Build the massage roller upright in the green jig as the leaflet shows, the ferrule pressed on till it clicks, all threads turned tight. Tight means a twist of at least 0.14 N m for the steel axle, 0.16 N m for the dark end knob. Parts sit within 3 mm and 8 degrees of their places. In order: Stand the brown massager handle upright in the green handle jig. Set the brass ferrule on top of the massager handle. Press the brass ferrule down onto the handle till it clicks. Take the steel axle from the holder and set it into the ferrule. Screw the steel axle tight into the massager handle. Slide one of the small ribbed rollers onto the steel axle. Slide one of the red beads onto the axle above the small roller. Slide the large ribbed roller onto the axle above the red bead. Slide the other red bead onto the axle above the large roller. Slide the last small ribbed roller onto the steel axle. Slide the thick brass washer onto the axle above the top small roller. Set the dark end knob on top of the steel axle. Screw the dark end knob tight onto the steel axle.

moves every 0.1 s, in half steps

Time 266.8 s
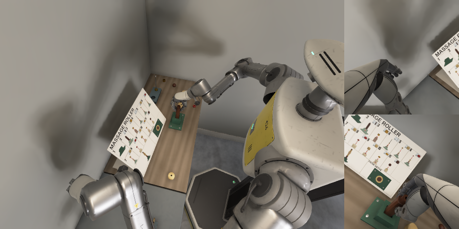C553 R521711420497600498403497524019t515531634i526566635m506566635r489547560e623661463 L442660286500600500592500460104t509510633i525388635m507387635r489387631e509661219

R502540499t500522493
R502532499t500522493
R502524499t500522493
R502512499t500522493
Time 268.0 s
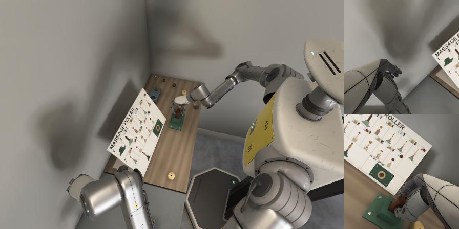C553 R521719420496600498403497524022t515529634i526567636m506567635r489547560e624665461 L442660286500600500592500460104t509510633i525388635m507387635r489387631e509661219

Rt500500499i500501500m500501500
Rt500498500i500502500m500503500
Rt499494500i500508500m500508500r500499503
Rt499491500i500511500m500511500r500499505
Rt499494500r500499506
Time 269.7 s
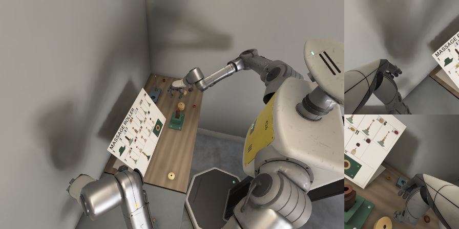C553 R517715456501600500405501532042t514521634i526579636m507580635r489543571e626648469 L442660286500600500592500460104t509510633i525388635m507387635r489387631e509661219

R469512603506512500500
R467512603506512500500
R467512603507512498500
R467512603507512498500e451498499
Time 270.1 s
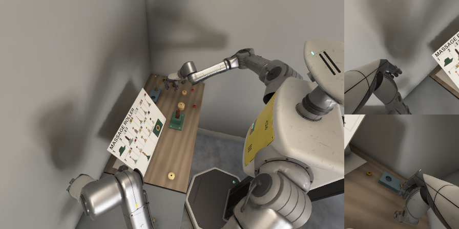C553 R510718478502600503408501540042t514521634i526579636m507580635r489543571e619648470 L442660286500600500592500460104t509510633i525388635m507387635r489387631e509661219

R467512603506512500500e447498498
R467514603506512500500
R467516603506512500500
R467520601507512498500
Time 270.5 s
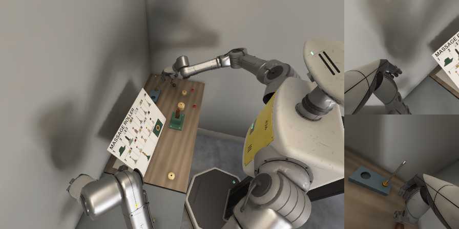C553 R504721497504600505411501546042t514521634i526579636m507580635r489543571e608647469 L442660286500600500592500460104t509510633i525388635m507387635r489387631e509661219

R468522599509512498500
R471520587509510498500
R476518574506508500500
R482512553504506499500
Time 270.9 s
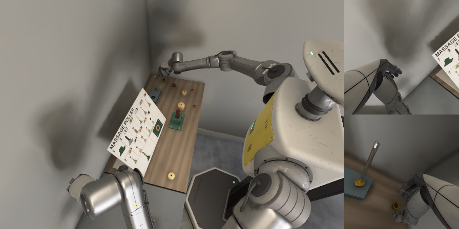C553 R497726520506599508416501554042t514521634i526579636m507580635r489543571e591649464 L442660286500600500592500460104t509510633i525388635m507387635r489387631e509661219

R489508534504504499500
R496504515
hold
hold
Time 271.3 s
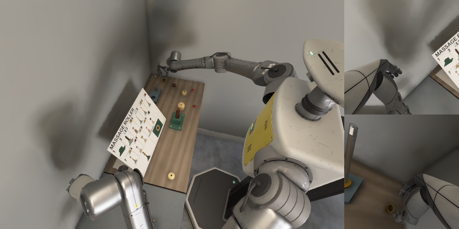C553 R495728525507599509417500555042t514521634i526579636m507580635r489543571e585650462 L442660286500600500592500460104t509510633i525388635m507387635r489387631e509661219

hold
hold
R501498498
hold
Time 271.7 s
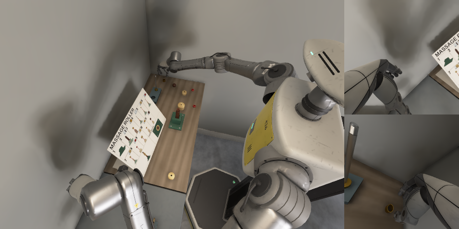C553 R495728525507599510417500555042t514521634i526579636m507580635r489543571e585650461 L442660286500600500592500460104t509510633i525388635m507387635r489387631e509661219

R503506497
R505526495
R505542495
R503548495502502501500
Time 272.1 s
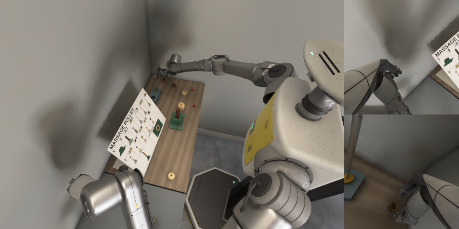C553 R495734525507599510417500555042t514521634i526579636m507580635r489543571e582652459 L442660286500600500592500460104t509510633i525388635m507387635r489387631e509661219

R503542495
R503534497
R503520497
hold
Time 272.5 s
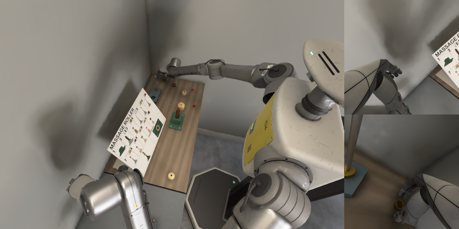C553 R495740525506599510417499556042t514521634i526579635m507580635r489543571e576656454 L442660286500600500592500460104t509510633i525388635m507387635r489387631e509661219

R505502495i500501500
hold
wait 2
Rt500503500i500498500m500497500
R505502495t501504500i500496500m500495500
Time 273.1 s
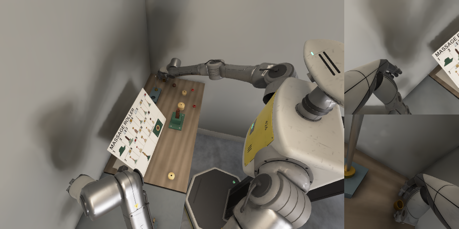C553 R495740525506599511417499556041t514522634i526579635m507579635r489543571e576656453 L442660286500600500592500460104t509510633i525388635m507387635r489387631e509661219

Rt501504500m500495500
R505502495t501504500i500496500m500495500
Ri500496500m500495500
Rt500503500i500495500m500495500
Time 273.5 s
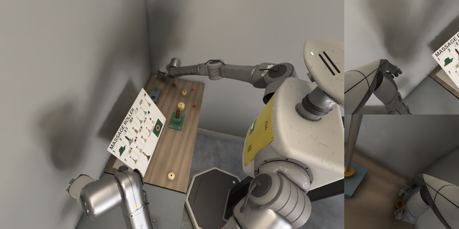C553 R495740525506599511417499556033t515527634i526577635m507573635r489543571e575656453 L442660286500600500592500460104t509510633i525388635m507387635r489387631e509661219

Rt500503500m500495500
Rt501503500i500494500m500495500
Rt501503500i500494500m500495500
Rt501503500i500493499m500495500
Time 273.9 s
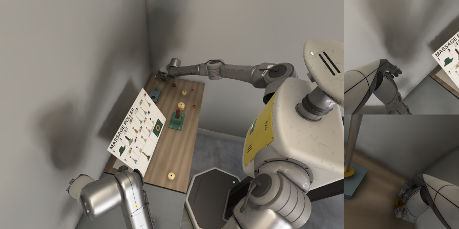C553 R495740525506599511417499556024t515530634i526575636m507566635r489543571e575656453 L442660286500600500592500460104t509510633i525388635m507387635r489387631e509661219

Rt501503500i500492499m500495500
Rt500499500m500500499
Ri500495500m500502500
Ri500494500
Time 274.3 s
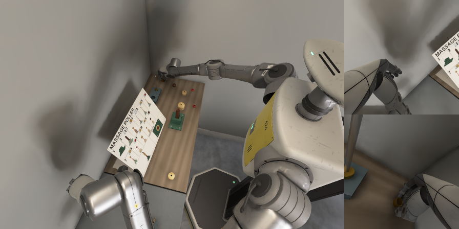C553 R495740525506599511417499556020t515531634i526570636m507564635r489543571e575656453 L442660286500600500592500460104t509510633i525388635m507387635r489387631e509661219

hold
Ri499493499
Ri499492499
hold
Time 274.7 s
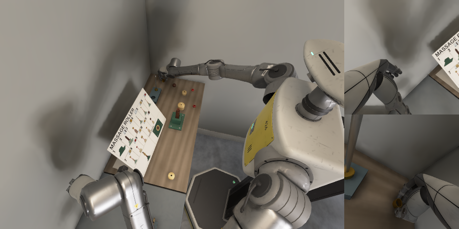C553 R495740525506599511417499556020t515530634i526566636m507565635r489543571e575656453 L442660286500600500592500460104t509510633i525388635m507387635r489387631e509661219

Rt500505499i499497499m500498499
Rt501510498i499497498m500496498r500501497
Rt501512497i499496498m500495498r500500497
Rt501510498i499494498r500500497
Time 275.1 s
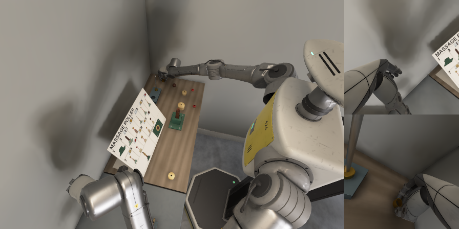C553 R495740525506599511417499556015t516532634i526566636m507561634r489544569e575656453 L442660286500600500592500460104t509510633i525388635m507387635r489387631e509661219

R507494496t500509498r500500497
R507476496t500508498r500500497
R507460487498498499500t500508498i499492498r500500497
R514452471500496500500t500508498r500501497e561478543
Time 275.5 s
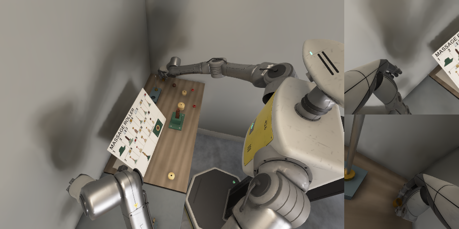C553 R495737524507599510417500556015t516533634i526566636m507560634r489544565e581655457 L442660286500600500591500460104t509510633i525388635m507387635r489387631e509661219

R518452447500494500500t500508499r500501497
R522456423498492499500t500508499r500501497
R524460407498492501500t500508498r500501498
R526460401498490501500t500508498r500501498
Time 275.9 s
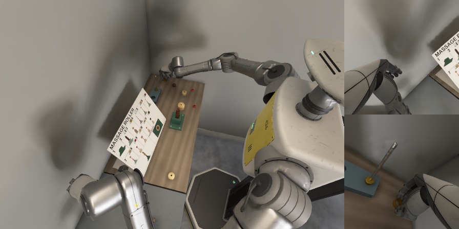C553 R498728512506599511415499552014t516532634i526566636m507560634r489545562e599651465 L442660286500600500592500460104t509510633i525388635m507387635r489387631e510661219

R526460399498490499500t500508498r500501499
R526460399498488499500t500508498r500501499
R526460399498488499500t500508498
R526460401496490499500t500508498e530482512
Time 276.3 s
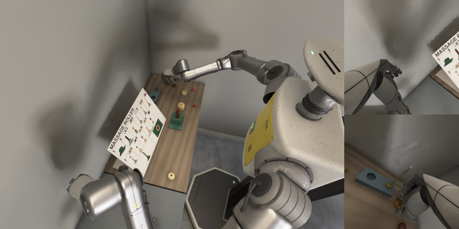C553 R504719489504599512411498545014t516532634i526566636m507560634r489546560e612649469 L442660286500600500592500460104t509510633i525388635m507387635r489387631e509661219

R524460401497490497500t500508498e522482510
R526462401499490498500t500508498e517486506
R526462401499490498500t500508498
R526460401498488499500t500508498
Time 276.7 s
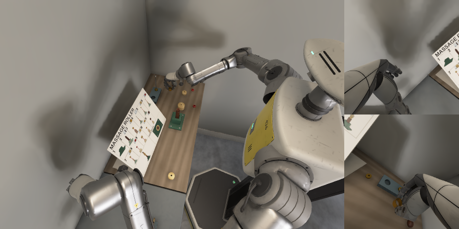C553 R508712471504599512408499539014t516532634i526566636m507560634r489547560e617646470 L442660286500600500592500460104t509510633i525388635m507387635r489387631e509661219

R526460401498488499500t499508498
R526460401499490498500t499508498
R528466400499490498500t499508498
R532478401499488498500t499508498
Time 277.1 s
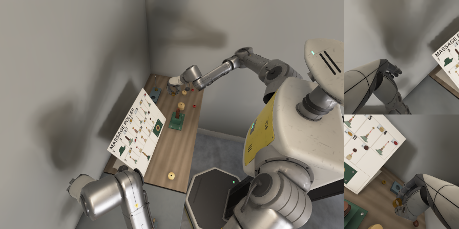C553 R514703448503599512405499531014t516532634i526566636m507560634r489547560e618647470 L442660286500600500592500460104t509510633i525388635m507387635r489387631e509661219

R534492408498490499500t499508498e495514495
R535502422498492499500t499508498
R531508438499494498500t499508498
R524508457499494498500t499508498
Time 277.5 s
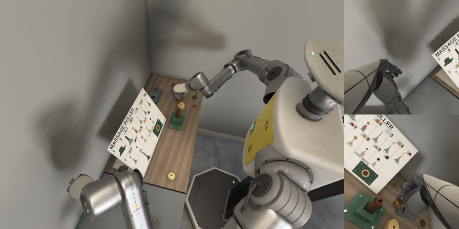C553 R520703432503599512403499526014t516532634i526566636m507560634r489547560e618650469 L442660286500600500592500460104t509510633i525388635m507387635r489387631e509661219

R515506473t499508498
Rt499508498
R503498497500500500500t499508498
Rt499508498
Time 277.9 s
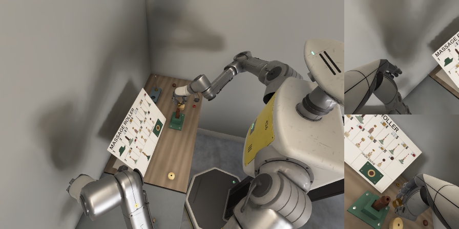C553 R522704429503599512403500524014t516532634i526566636m507560634r489547560e619652468 L442660286500600500592500460104t509510633i525388635m507387635r489387631e509661219

Rt499508498
Rt499508498
Rt499508498
Rt499508498
Rt499508498
Rt499508498
R501500498t499508498
R500500492498500501500t499508498
R498500485t499508498
R497500479496500501500t499508498
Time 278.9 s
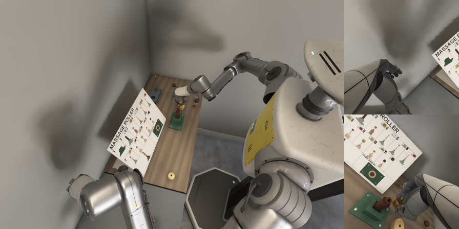C553 R522704427502599511403500524014t516532634i526566636m507560634r489547560e618653467 L442660286500600500592500460104t509510633i525388635m507387635r489387631e509661219

R496500476496500501500t499508498
R495502478496500501500t499508498
R498502483496500501500t499508498
R500504492t499508498
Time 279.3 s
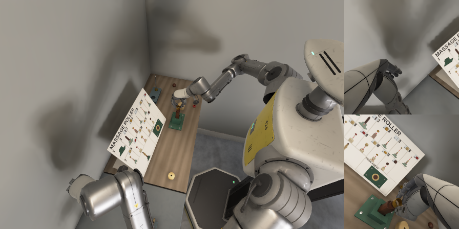C553 R520705423502600508403500524014t516532634i526566636m507560634r489547560e616656466 L442660286500600500592500460104t509510633i525388635m507387635r489387631e509661219

R503504497t499508497
R502504499t499508497
R502504499t499508498
Rt498508498
